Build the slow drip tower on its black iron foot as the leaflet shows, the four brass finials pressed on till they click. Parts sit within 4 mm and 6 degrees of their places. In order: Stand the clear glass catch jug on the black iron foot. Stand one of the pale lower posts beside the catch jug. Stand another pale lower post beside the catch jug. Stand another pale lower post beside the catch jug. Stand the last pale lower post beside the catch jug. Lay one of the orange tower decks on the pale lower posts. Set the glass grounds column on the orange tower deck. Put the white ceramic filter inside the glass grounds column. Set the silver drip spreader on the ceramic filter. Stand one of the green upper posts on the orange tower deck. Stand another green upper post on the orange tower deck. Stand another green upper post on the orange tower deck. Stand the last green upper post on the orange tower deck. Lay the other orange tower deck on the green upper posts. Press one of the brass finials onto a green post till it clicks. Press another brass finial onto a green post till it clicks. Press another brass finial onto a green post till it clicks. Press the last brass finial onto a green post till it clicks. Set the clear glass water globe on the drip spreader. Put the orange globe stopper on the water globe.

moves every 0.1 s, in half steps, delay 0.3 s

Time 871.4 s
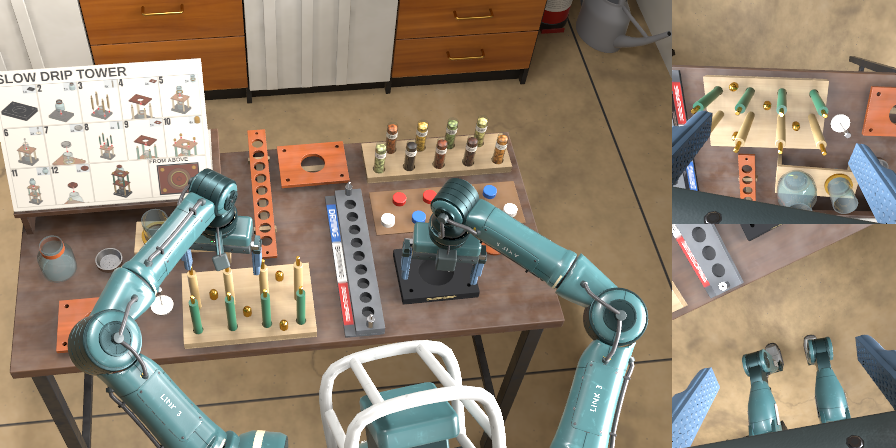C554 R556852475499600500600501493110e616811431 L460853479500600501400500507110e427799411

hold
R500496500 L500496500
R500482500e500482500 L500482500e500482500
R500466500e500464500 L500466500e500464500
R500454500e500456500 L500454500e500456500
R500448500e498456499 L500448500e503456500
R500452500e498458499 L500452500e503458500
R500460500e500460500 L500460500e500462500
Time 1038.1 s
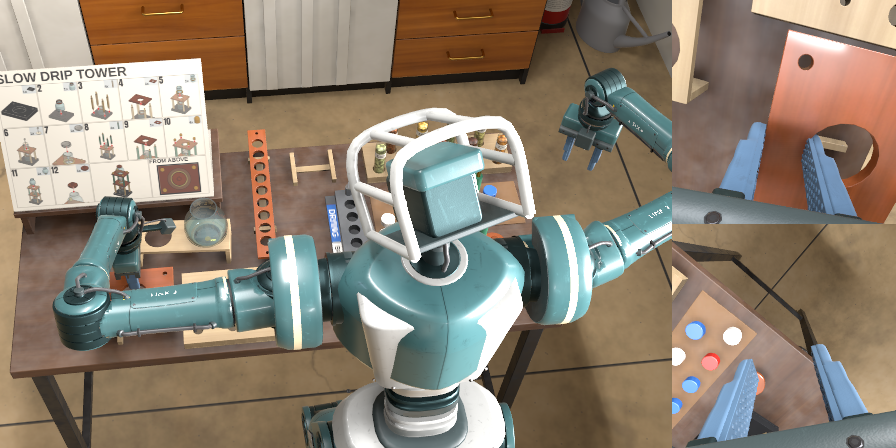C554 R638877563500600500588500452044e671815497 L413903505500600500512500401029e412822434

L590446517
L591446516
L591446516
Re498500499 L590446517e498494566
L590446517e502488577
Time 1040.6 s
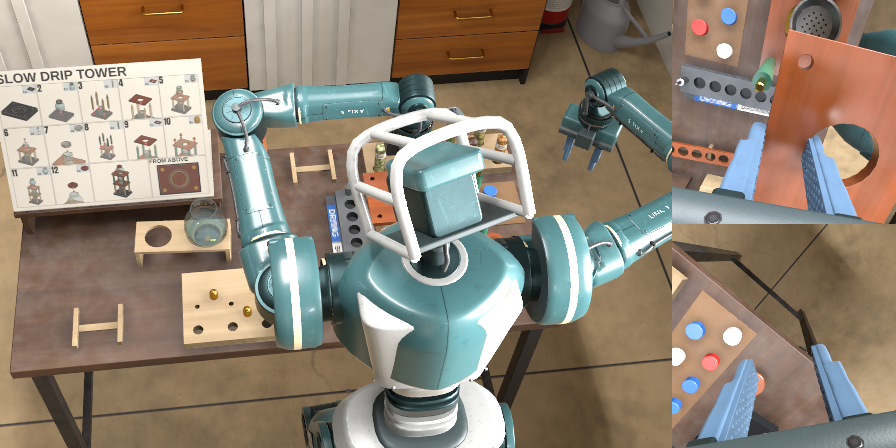C554 R638877563500600500588500452044e671816497 L547848527499600500513500401029e475800520

L503500502
hold
hold
L508500509
L521502518
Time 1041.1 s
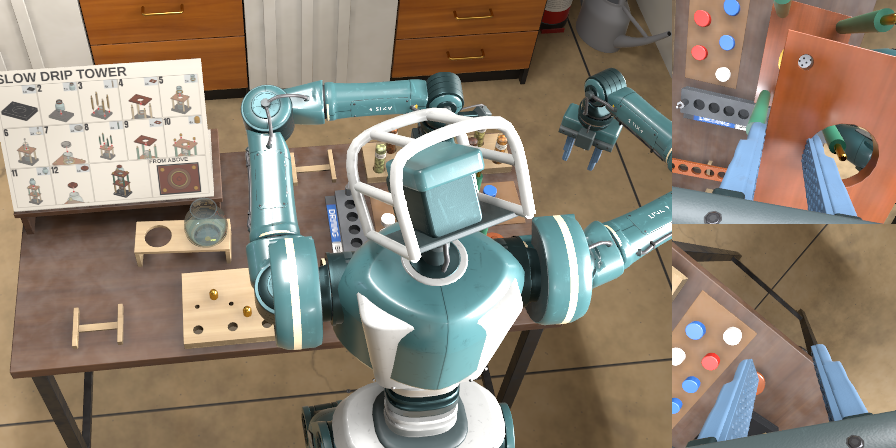C554 R638877563500600500588500452044e671816497 L555848529500600500513500401029e480800520

L536504529
L543506535
L534510528
L519512514
L508508506
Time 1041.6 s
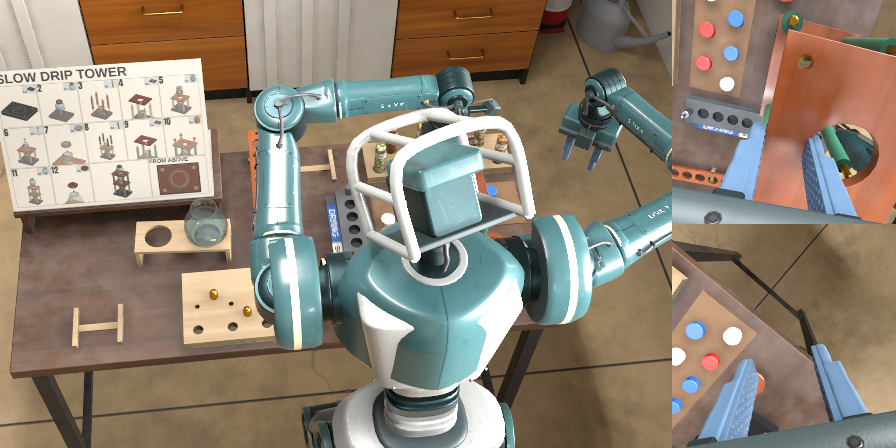C554 R638877563500600500588500452044e671816497 L562849535499600500513500401029e488801521

hold
hold
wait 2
L498504499
L498508499
L500510500
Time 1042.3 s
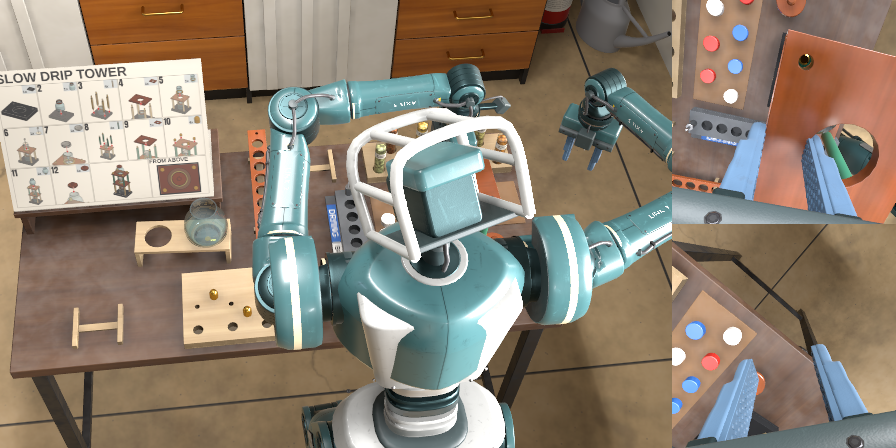C554 R638877563500600500588500452044e671816497 L564851537500600500513500401029e491802521

L500510500
L500510500
L500506500
hold
hold
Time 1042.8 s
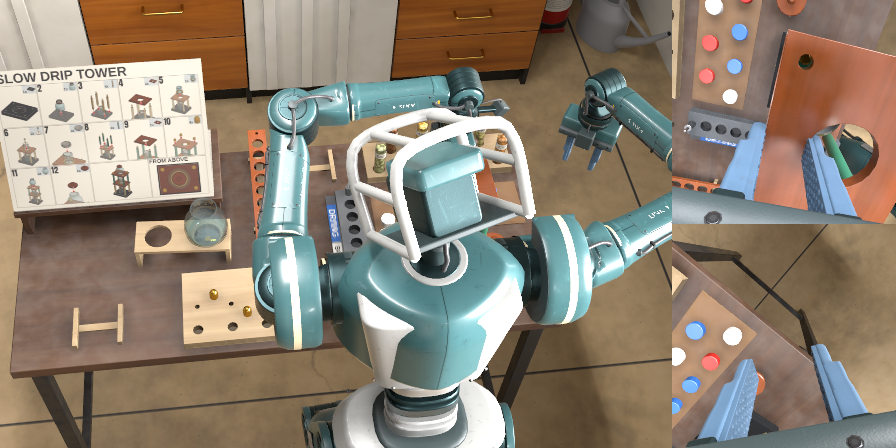C554 R638877563500600500588500452044e671816497 L564853537500600500513500401029e491803522

L500506500
L500512500
L500518500
L500520500
L500516500
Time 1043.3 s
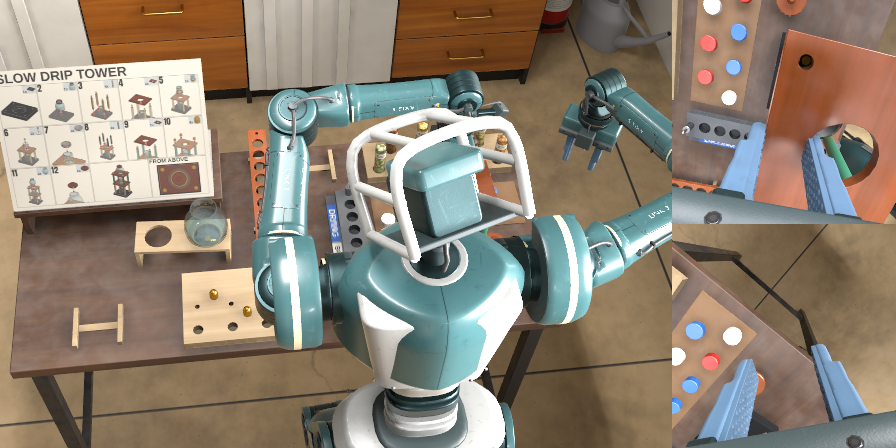C554 R638877563500600500588500452044e671816497 L564855537500600500513500401029e491803522

L500510500
hold
hold
L500502500500500500517
hold
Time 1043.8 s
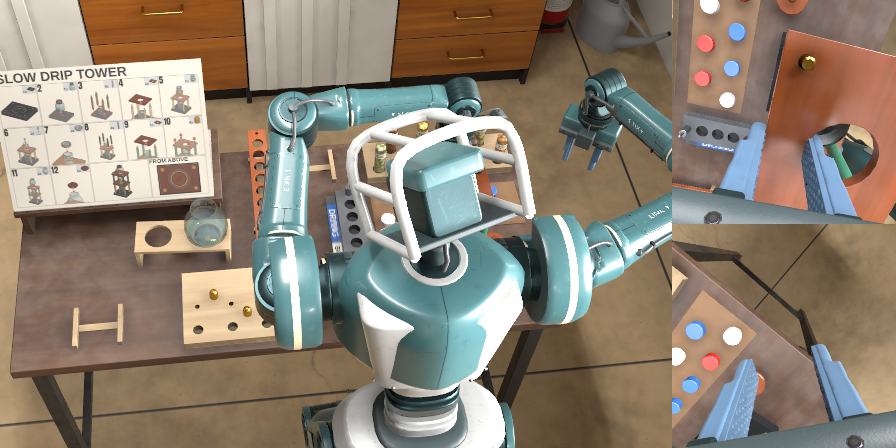C554 R638877563500600500588500452044e671816497 L564859537500600500513501401029e491806522

hold
hold
hold
hold
L500488500
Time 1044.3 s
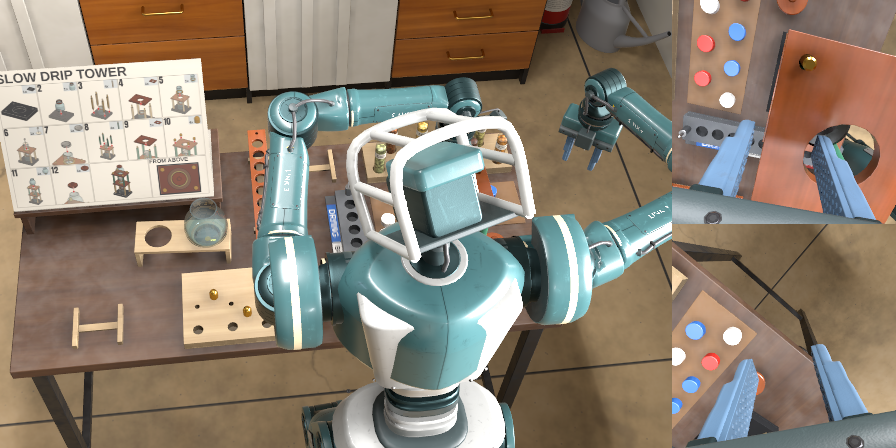C554 R638877563500600500588500452044e671816497 L564859537500600500513501401046e491806522

L500470500500500500493
L497444498
L485428496
L450446487
L414478478500498500500
L396496472
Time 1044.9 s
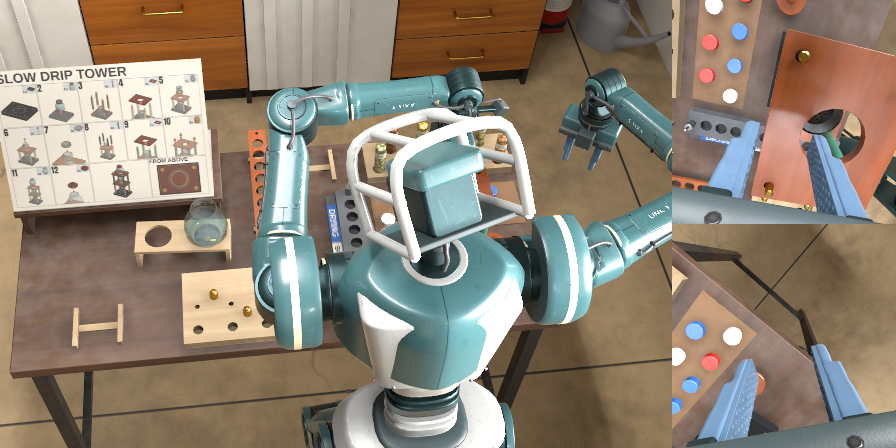C554 R638877563500600500588500452044e671816497 L564850536500600500513501401039e491802522

L394500470500498500500e394498475
L394502470
L394502470
L394504470499498502500
L394508470
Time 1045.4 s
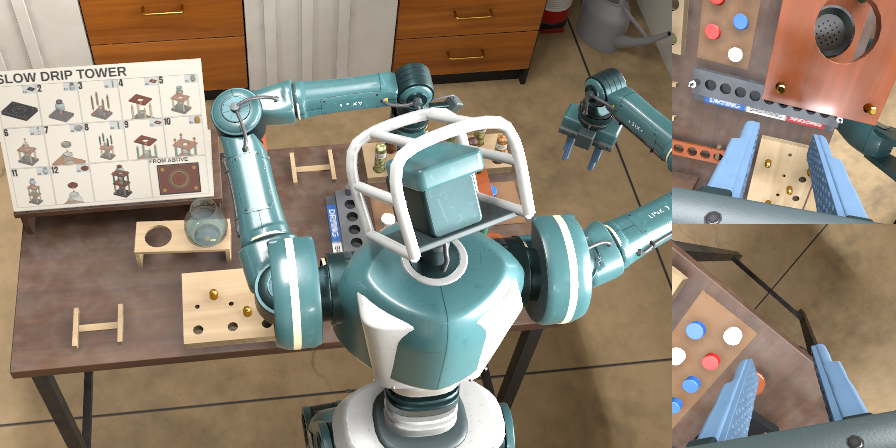C554 R638877563500600500588500452044e671816497 L536845529500600501514501401039e462799516

L397520470
L400534472
L408550476499498502500e423534432
L415562476
L424572478
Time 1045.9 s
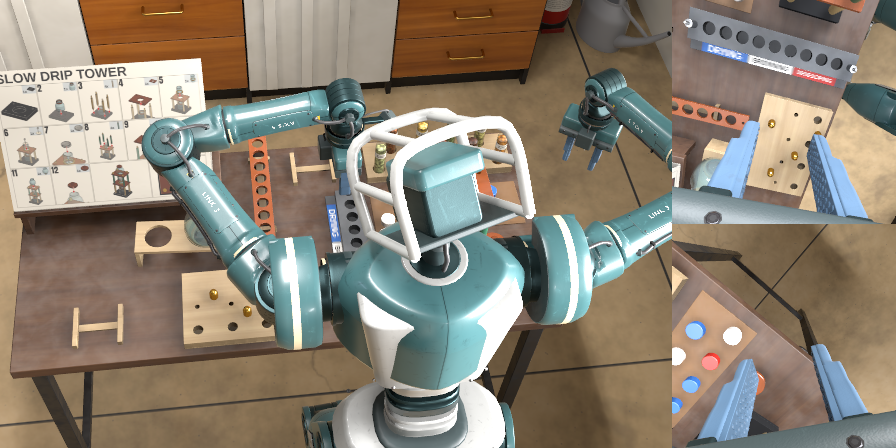C554 R638877563500600500588500452044e671816497 L507849522500600501515501401039e436806501

L430578480
L432580481500498500500
L432580481
L432580481
L432580481
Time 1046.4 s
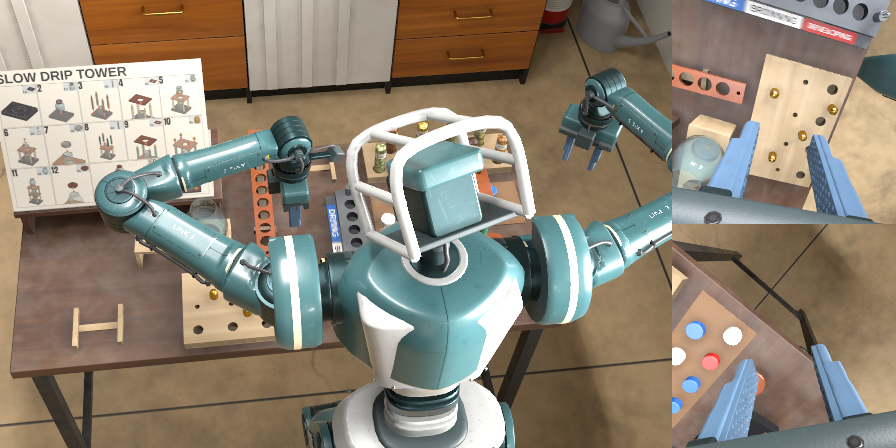C554 R638877563500600500588500452044e671816497 L486869516500600500516500401039e419818481

L432580481500498500500
L432580481
L432580481
L432578481
L436572482502498501500
